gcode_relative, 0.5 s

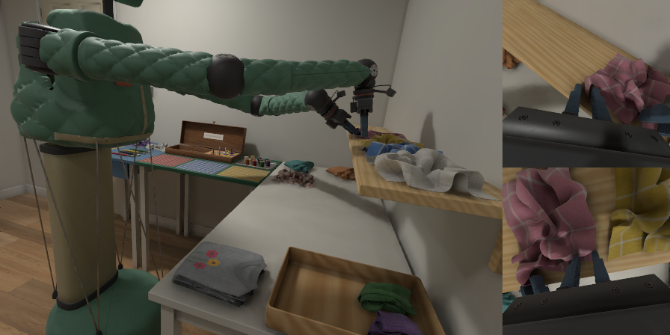R 1017 185 1122, 18 0 -98, 0 -100 0, 22. L 986 301 1116, 74 40 -54, 47 -88 0, 19. Base. Camera 931 -849 1213, -29 92 -25, 94 32 8

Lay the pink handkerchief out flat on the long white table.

T1 G91 G1 X-7.4 Y0.1 Z-0.6 A-0.4 B1.8 C0.0 S22.3
T2 G91 G1 X1.0 Y0.2 Z0.3 A0.3 B-0.2 C0.0 S0.0
